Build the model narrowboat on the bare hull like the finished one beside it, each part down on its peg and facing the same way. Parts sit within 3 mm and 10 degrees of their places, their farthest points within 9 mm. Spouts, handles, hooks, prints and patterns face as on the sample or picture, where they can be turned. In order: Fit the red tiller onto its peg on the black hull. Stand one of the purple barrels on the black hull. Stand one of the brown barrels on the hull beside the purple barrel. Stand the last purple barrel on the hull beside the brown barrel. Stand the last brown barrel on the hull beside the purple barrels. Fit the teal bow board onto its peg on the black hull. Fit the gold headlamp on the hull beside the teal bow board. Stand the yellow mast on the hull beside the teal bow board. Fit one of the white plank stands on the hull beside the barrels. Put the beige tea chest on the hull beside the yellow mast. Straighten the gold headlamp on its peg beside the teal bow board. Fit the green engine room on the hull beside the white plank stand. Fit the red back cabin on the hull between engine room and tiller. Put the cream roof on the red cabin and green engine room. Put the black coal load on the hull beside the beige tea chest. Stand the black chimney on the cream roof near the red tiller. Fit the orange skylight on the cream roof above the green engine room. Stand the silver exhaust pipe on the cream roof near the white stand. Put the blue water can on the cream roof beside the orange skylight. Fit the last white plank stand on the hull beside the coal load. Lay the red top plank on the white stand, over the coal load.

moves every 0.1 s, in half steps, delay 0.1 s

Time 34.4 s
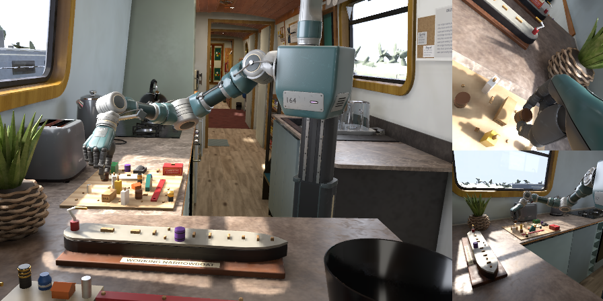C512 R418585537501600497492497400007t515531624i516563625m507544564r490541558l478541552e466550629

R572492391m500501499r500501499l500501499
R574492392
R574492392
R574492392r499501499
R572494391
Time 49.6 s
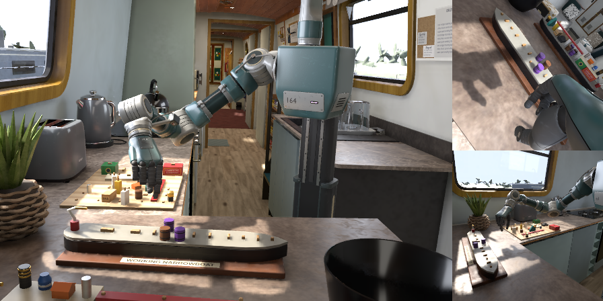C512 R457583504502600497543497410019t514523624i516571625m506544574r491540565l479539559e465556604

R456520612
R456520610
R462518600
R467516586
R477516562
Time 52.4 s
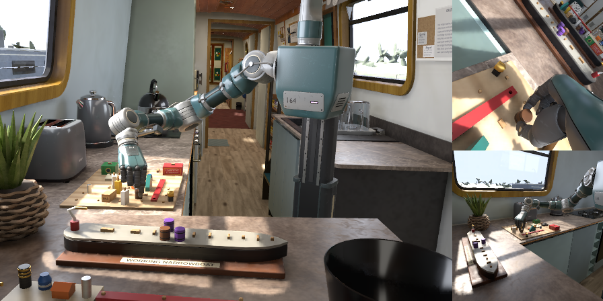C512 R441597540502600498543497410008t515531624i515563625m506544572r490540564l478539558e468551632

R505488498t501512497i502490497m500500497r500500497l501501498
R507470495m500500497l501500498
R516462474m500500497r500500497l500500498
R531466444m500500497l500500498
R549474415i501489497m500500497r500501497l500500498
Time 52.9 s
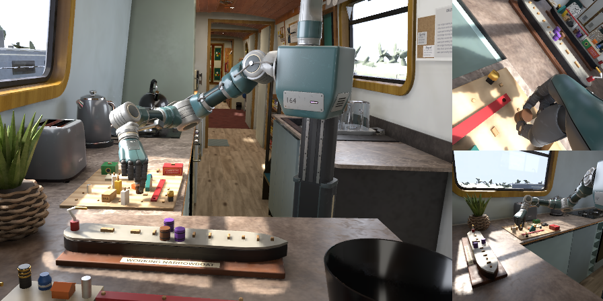C512 R443592537502600497543497410007t515531624i516563625m507544567r490540560l479540554e467550631

R556476396
R560476389m500500497r500501498l500501498
R561476390
R560476392498500499500
R561476390m500501499r500501499l500501499
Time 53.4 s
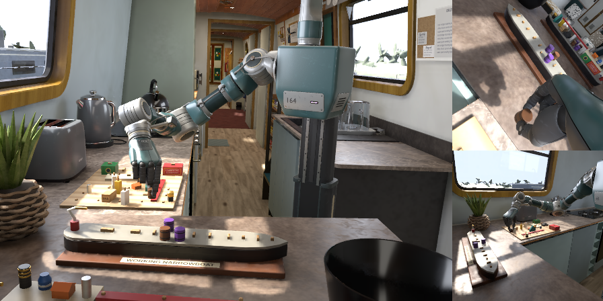C512 R458586508502600498544497410007t515531624i516563625m507544563r490541557l478541552e465556608

R560476389
R560476389
R561476390
R561476390
R556484396500500500500
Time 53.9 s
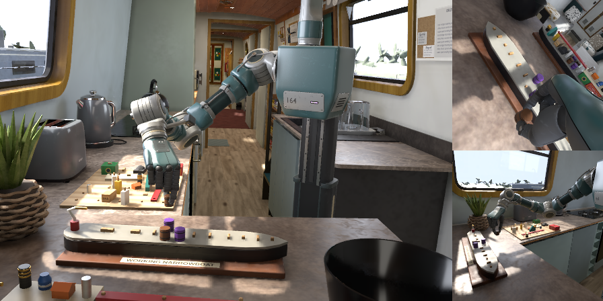C512 R475579475503600498544497410008t515531624i516563625m507545562r490542556l478542551e471555574

R550496407
R538514434
R521532468
R506534492
R502518501
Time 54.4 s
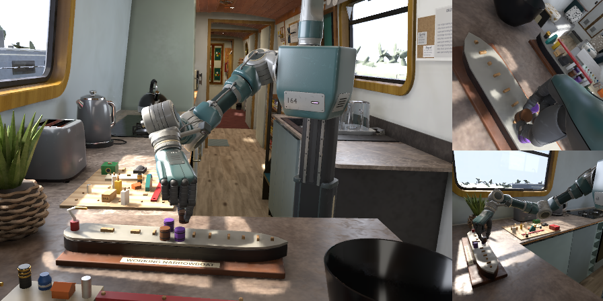C512 R483583460503600499544498410008t515531624i516563625m507545562r490542556l478542551e477553561

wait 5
R504498502
hold
hold
hold
R501502503t501515495i502485495r499501500
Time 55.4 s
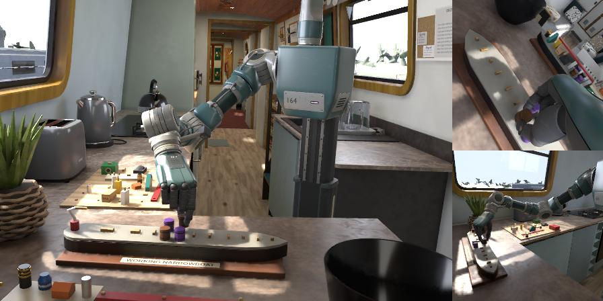C512 R483584460503600498544497410008t515531624i516563625m507545562r490542556l478542551e478554561

R500506504t502516495i503484495
R501508503t502517494i503483494
R502508501
R502510501
R504512502
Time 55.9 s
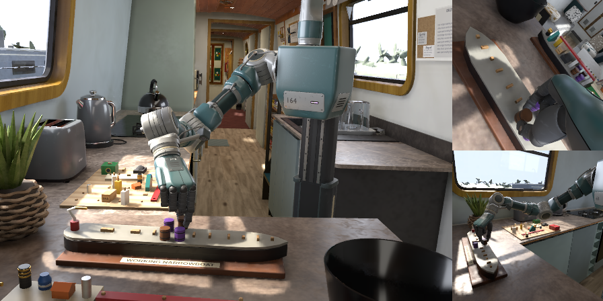C512 R482586461503600498544497410007t515532624i516563625m507545562r489543556l478542551e478555562

R504514502
R502518501
R502514501
R504510502
hold
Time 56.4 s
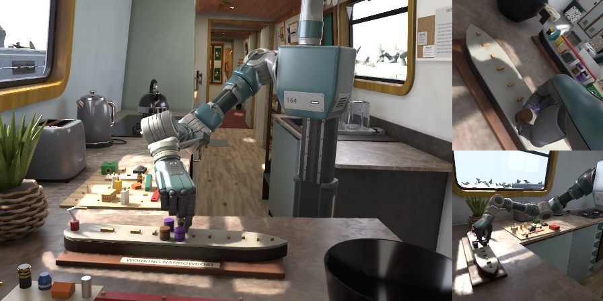C512 R482587461503600498544497410007t515532623i516563625m507545562r489543556l478542551e478555562

hold
R504504502t501509498i501492498
R504500502t500501500i500500501
R504500502500500500500t500499500i500501500
Rt500499500i500501500
Rt500498499i500502499
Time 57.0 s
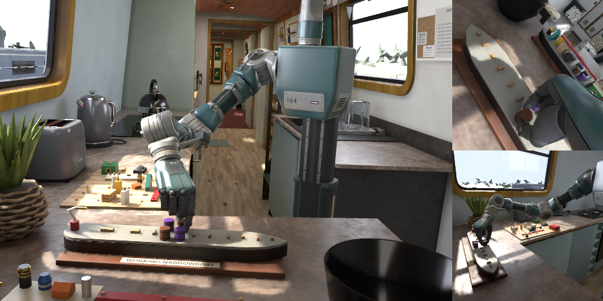C512 R482588461503600498544497410010t515530624i516565625m507545562r489543556l478542551e478555562

R504494502t500498500
R503476504i500502500
R499458511499498502500t500497500m500499503r500499502l500499502
R488458541498488504500t500498500m500499506l500499503
R476468577497478505500t500498500i499501500r500498506
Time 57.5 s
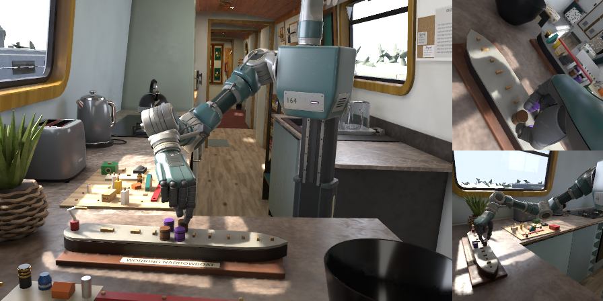C512 R482582462502600497545497411014t515527624i516567625m507544564r490542557l478541552e477554562

R465484606495468506500t500498501m500500506r500499504l501499505
R460496621495462506500i499501500m500500506l501500503
R457502626495460506500i500501500r500500502l500501503
R459504627495460506500l500500502
R459504627495462506500m499500501r500500502
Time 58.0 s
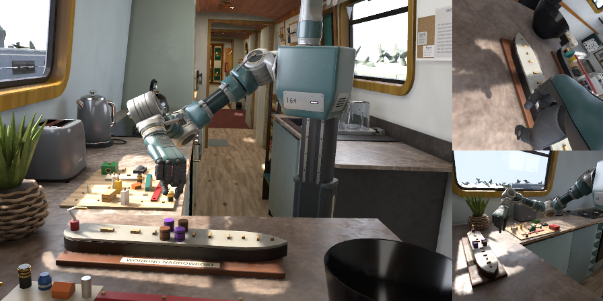C512 R471579492498600492570495429017t515524625i515569625m507544573r490541563l478541557e467556584

R457504626494462503500r500500502
R457504626494460503500m500500501r500500502l501500501
R457504626494460503500
R457502626492460503500r500500501l501499501
R456502628492460503500
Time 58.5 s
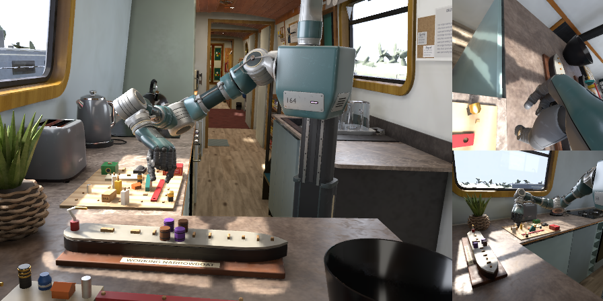C512 R458580528499598483592494462017t515524625i515569625m507544574r490541565l479540559e462550616

R456504628492460503500
R455504626493462501500
R458504616494464499500
R464506601494468499500
R476520569496478500500
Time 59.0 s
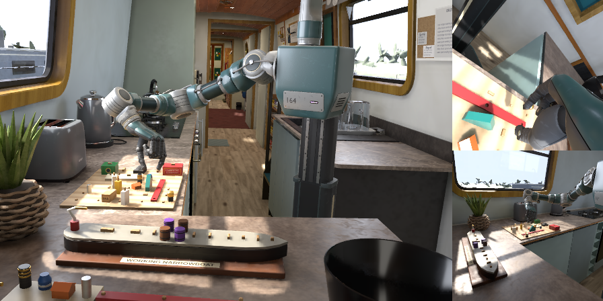C512 R447581557505597476599493492017t515524625i515569625m507544574r490540566l479539559e462541633

R488530537
R497524514502496501500
hold
hold
R504500502
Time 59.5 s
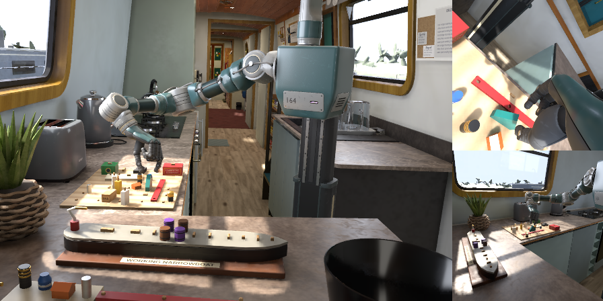C512 R444586564506597475600493500017t515524625i515569625m507544574r490540566l479539559e463538638

R504502502t501503500i500498500
R502512501498500499500t501504499
R500526500t501510498i501492499m500500498r500500499l500500499
R502534501t500501500i499500500m499500500r500500501l500500501
R503534499t500506499i500495499m500500499r500500499l500500499
R503520499t499496501i499502501m500500501r500500501l500500501
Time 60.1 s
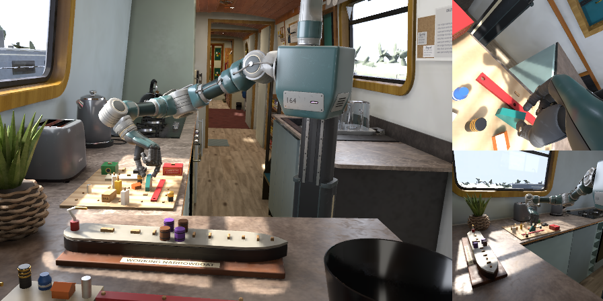C512 R444592564507596474600493500009t516530624i515565625m506544573r490540566l479539560e464541637

R502506501
R504500502
hold
Rt500503500i500496500
R503498499t500506500i500494500l501500499
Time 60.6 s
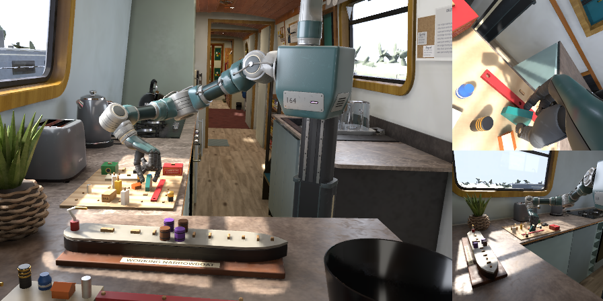C512 R444594564507596474600493500012t515528624i515566626m506543574r490540566l478539560e464542636

Ri501493500
R504498500t500505500i501493500
Rt500504500i501493500
Rt500501500i500497499
R503496499t501505498i501494497m500500499r500500499
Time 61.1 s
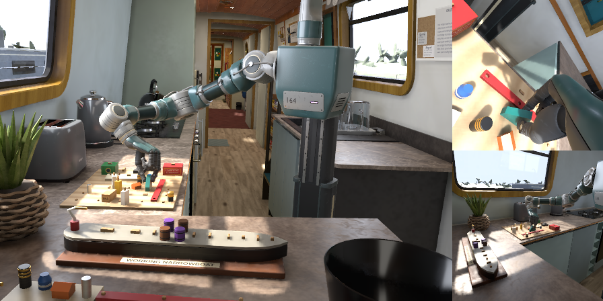C512 R444593564507596474600493500003t515533625i516558627m506544574r490540566l479539559e464542636

R503478499t501510497i502490496m500500497r500500497l500500497
R507458495t501511496
R521440477i501490497m500500497r500500497
R540438453t501510497i501490497m500500497r500500497l501501498
R560458423500502500500m500500497l501501498
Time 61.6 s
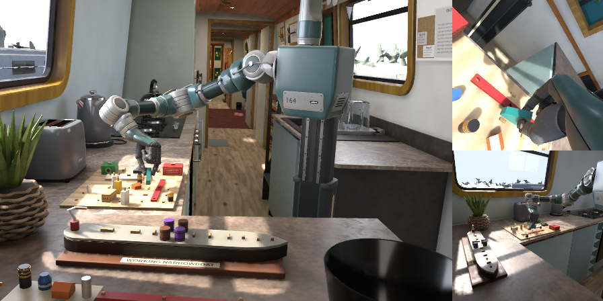C512 R446586562507596474600493500001t515534624i516558626m506544571r490540563l479539557e463540636

R573480403m500500497r500500497l501501498
R578492392500502500500m500500497l500500498
R578494392m500500497r500501497l500500498
R580494393500502500500
R579494395m500500497r500501498l500501498
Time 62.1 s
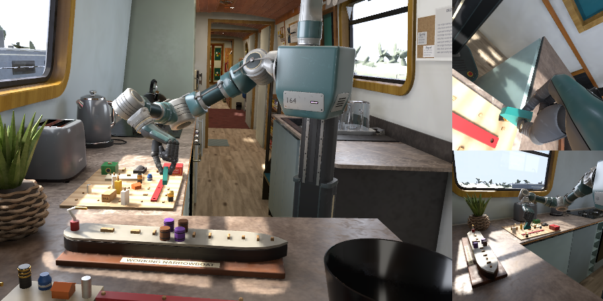C512 R464580537506597475600493499002t515534624i516557626m507544566r490540559l479540553e462549619

R579494395497504501500
R579494395
R580494393m500501499r500501499l500501499
R578494392500502500500
R578492392
